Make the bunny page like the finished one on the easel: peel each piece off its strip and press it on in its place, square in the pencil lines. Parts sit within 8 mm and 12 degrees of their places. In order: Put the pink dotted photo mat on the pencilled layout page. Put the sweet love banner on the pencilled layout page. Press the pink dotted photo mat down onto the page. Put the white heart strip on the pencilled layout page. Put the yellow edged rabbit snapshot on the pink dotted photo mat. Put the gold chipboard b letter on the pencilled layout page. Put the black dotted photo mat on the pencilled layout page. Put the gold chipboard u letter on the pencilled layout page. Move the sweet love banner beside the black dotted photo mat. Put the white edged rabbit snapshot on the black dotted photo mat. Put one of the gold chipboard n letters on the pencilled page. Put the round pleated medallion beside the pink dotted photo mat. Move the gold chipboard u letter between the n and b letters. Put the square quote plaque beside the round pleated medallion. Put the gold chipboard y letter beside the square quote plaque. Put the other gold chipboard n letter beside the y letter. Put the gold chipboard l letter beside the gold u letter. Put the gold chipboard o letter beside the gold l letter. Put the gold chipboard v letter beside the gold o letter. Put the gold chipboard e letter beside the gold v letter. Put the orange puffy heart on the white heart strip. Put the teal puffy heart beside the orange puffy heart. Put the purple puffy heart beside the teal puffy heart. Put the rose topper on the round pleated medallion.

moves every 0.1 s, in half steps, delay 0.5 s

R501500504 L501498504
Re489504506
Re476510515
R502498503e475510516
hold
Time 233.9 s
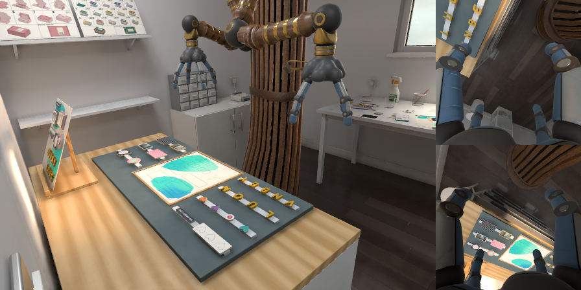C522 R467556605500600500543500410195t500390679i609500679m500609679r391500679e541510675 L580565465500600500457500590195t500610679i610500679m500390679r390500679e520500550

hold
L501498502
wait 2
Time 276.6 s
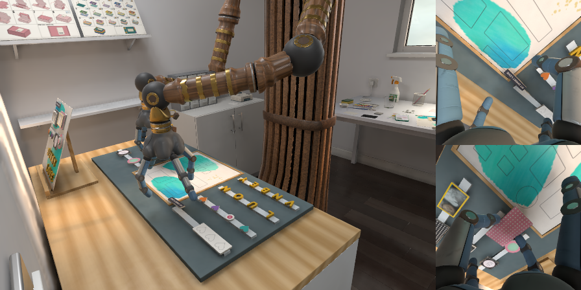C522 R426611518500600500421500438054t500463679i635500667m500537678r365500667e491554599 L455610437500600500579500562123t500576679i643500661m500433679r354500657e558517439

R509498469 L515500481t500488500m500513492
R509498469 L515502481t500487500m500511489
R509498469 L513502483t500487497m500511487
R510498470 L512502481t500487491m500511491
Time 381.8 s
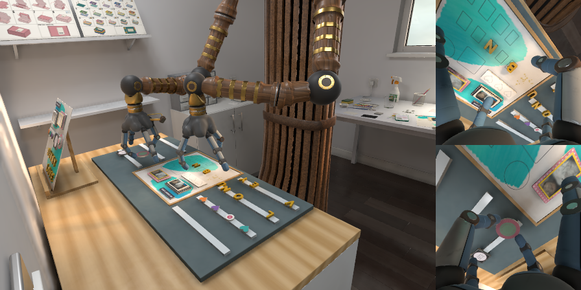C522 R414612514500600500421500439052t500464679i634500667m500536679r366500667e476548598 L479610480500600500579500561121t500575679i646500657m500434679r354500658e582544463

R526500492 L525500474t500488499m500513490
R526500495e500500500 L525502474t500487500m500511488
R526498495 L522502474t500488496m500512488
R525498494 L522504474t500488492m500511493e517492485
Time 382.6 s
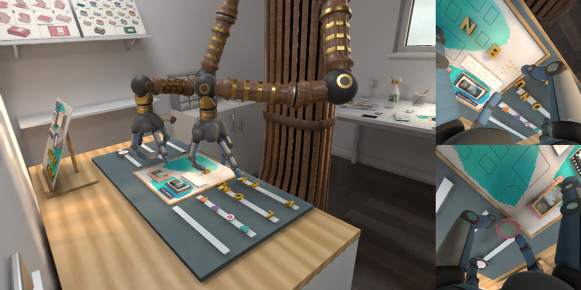C522 R425612510500600500420500439052t500464679i634500667m500536679r366500667e482551598 L489610468500600500579500561062t500547678i646500657m500465667r354500658e594544461

R526502495 L516518482t500495499m500502500
R525502494 L513518490t500505503i499500501m500502499r501500501
R525504494 L508514496t500508502i501500500m500501500r499500500
R525506494 Lt500501499
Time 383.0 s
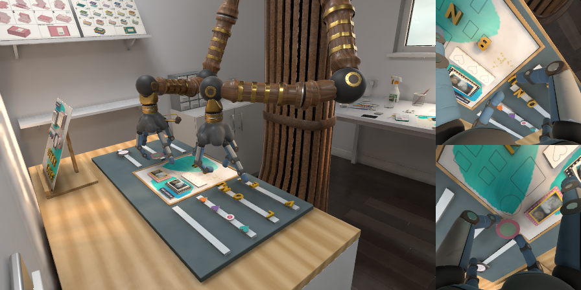C522 R431612508500600500421500439052t500464679i634500667m500536679r366500667e484552598 L494612463500600500579500561039t500531664i646500657m500472663r354500658e598543459

R522510494 L500500503t500495497
R518512496 Lt500493497i496500504m500502499r503500502
R513512500 Lt500496499i499500501m500499500r500500499
Lt500499500i499500501m500502499r499500499
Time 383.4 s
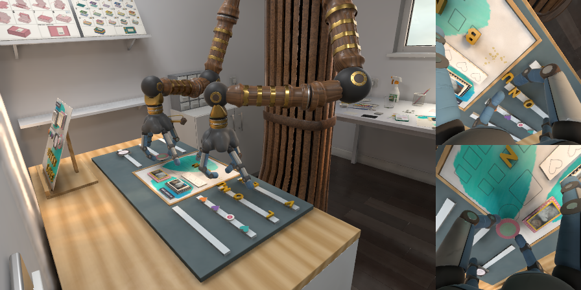C522 R436613507500600500421500439052t500464679i634500667m500536679r366500667e487553598 L497616459500600500579500561038t500532665i646500657m500475662r354500658e601543459

R500500503 Lt500500501i501500499m500499501
Lt500499501r497500497
Lr495500496
Li502500498
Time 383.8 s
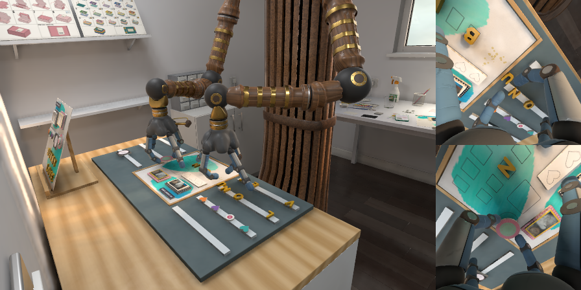C522 R440616505500600500421500439052t500464679i634500667m500536679r366500667e489553597 L497616459500600500579500561031t500527662i645500659m500475662r358500662e601543459

hold
L500498503
R499498504
hold
R500500503
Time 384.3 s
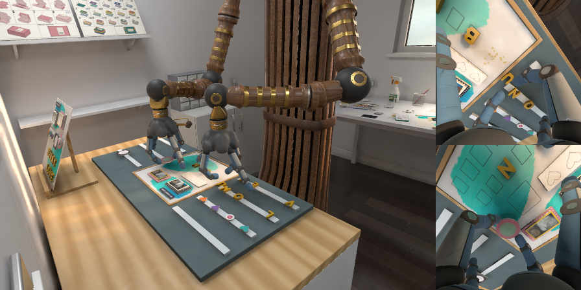C522 R440616505500600500421500439052t500464679i634500667m500536679r366500667e489553597 L497616459500600500579500561031t500526663i644500659m500475663r358500661e601543459

hold
L500500503
R500508503 L500518503
R500520503 L502540504500502500500
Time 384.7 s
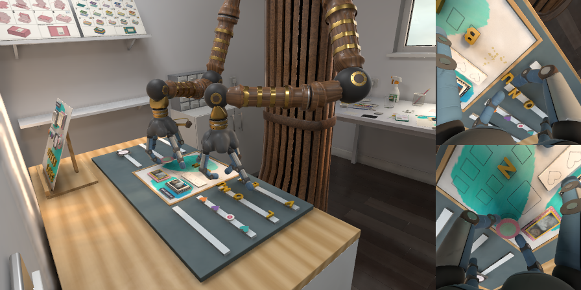C522 R440616506500600500421500439052t500464679i634500667m500536679r366500667e489553598 L496616460500600500579500561031t500526663i644500659m500475663r355500659e601543459

R500524503500498500500 L502542504
R500520503 L500530503
R500510503 L502520501
L502512501
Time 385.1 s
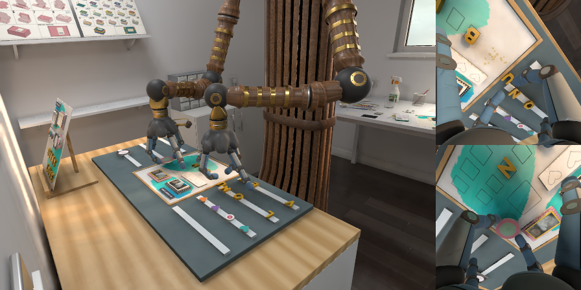C522 R440617506500600500421500439052t500464679i634500667m500536679r366500667e489553598 L496619460500600500579500561031t500526663i644500659m500475663r355500659e601543459

L502504501
L500500503
Rt500502499m499498499 Lt500495500i502500498m500504500r499500499
Rt500501500m500499500 Lt500490500m500510500
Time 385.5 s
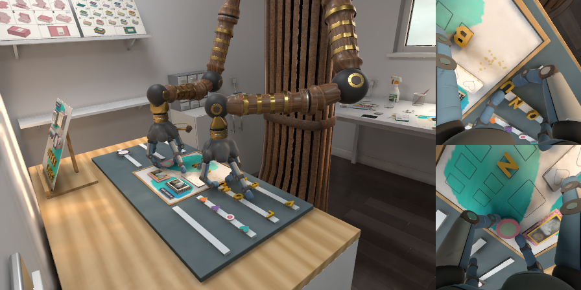C522 R440621506500600500421500439052t500464679i634500667m500536679r366500667e490553597 L496625460500600500580500560031t500526663i644500659m500475663r355500659e600544461

Rt500499500m500501500 Lt500499499i501500499m500503499r500500499
Rt500498500m500502500 Lt500500499i499500501m500502498r502500502
Rt500497500m500502500 Li498500502r503500502
Rm500502500 Li498500502r502500501
Ri505500497m500502500r495500497 Lm500502499r502499501
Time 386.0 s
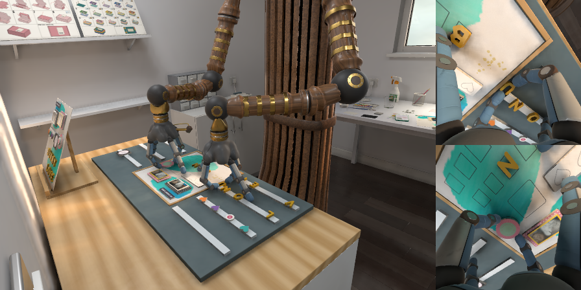C522 R440621506500600500421500439052t500464679i634500667m500536679r366500667e490553598 L496626460500600500580500560026t500523663i644500660m500477663r355500659e600544461

Ri508500494r492500494 Li498500502
R502494504i508500493r492500493 Lr499499499
R502482504498500503500i506500494r495500495 L500496503
R491476496494500508500i505500496r495500496 L502492501
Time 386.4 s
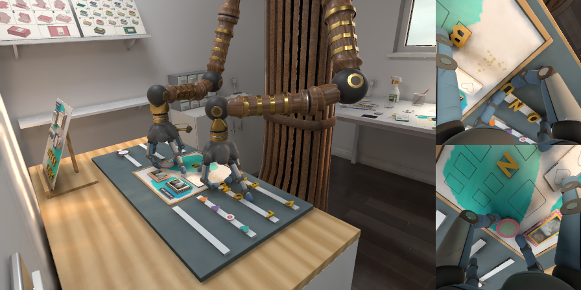C522 R440621506500600500421500439058t500461679i634500667m500538679r366500667e490553598 L496626460500600500580500561024t500522662i642500661m500478662r361501663e600544461

R469484478491500511500r491500492 L502488501
R456496472491500511500r492500493 L502482501
R467502480r496500496 L502478501
R484506491496500502500 L500476503e497492488
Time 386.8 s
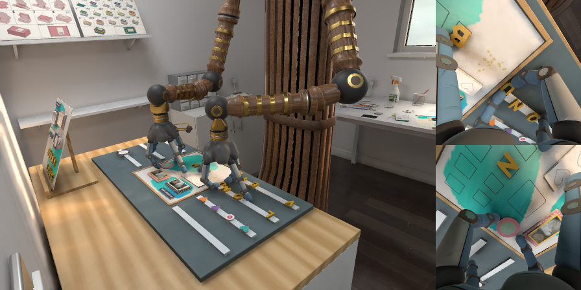C522 R440620506500600500421500439059t500460679i641500661m500539679r361500663e491554598 L496626460500600500580500561024t500522662i641500662m500478662r362501665e600544461

R497510498 L500476503
R502510504 L503476502
R502506504 L502476504
L500480503
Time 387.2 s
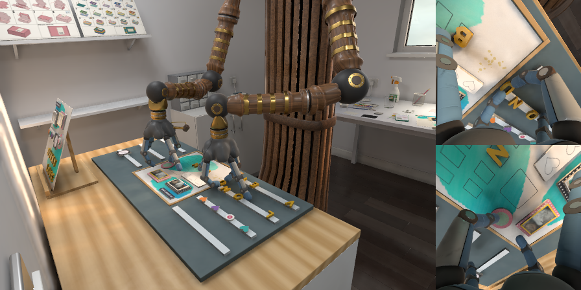C522 R433618501493600495421491439059t500460679i646500658m500539679r354500658e487552597 L497623460500600500580500560024t500522662i640500663m500478662r365500667e601544461

L499490502
Rt500498501
Rt500497501
hold
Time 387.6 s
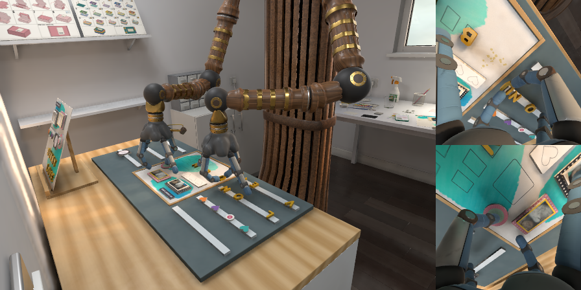C522 R432619500493600494421490439058t500462678i646500658m500539679r354500657e487552596 L497618460500600500580500560024t500522662i640500663m500478662r365500667e601543459

R500498503 L499492504
R499484504t500497502 L496482509500496500500
R487468513t500494502m500503500 L492476517500492500500
R464458533501500498500t500497500 L487482527498492499500
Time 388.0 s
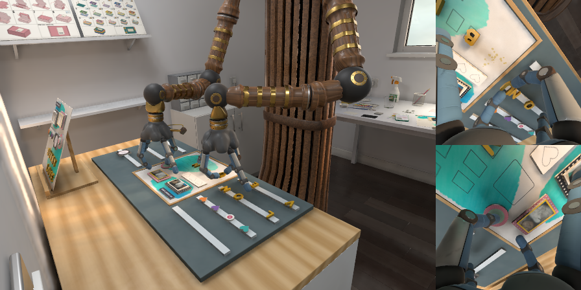C522 R432619500493600494421491439058t500461678i646500658m500539679r354500657e487552596 L496616460500600500580500560024t500522662i640500663m500478662r365500667e601542459

R445462551504500495500t500499499e464488510 L483490535498494499500
R434476560505500494500t500501499e457486513 L482496537499494502500
R430488562505500494500e459486511 L480496535499492502500
R431496561505500494500e460484510 L480498535500492500500
